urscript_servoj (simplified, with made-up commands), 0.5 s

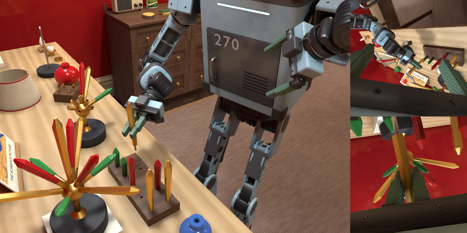R joints 23 30 -43 122 -18 -49 50, 481 -109 181, 92 28 -29, -29 96 3, 14. L joints 78 73 -45 134 -51 76 -162, 276 187 401, -14 -69 -71, 64 48 -59, 110. Torso joints 501. Base. Camera 921 436 697, -64 -54 -55, -66 75 2
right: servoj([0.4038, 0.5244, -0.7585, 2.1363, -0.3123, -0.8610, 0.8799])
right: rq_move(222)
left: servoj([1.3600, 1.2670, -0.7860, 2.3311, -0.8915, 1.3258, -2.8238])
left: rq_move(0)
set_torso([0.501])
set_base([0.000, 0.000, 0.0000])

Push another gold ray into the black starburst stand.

right: servoj([0.5293, 0.9201, -0.6079, 2.2259, 0.3020, -0.8407, 0.8930])
right: rq_move(255)
left: servoj([1.3580, 1.2668, -0.7877, 2.3303, -0.8930, 1.3258, -2.8250])
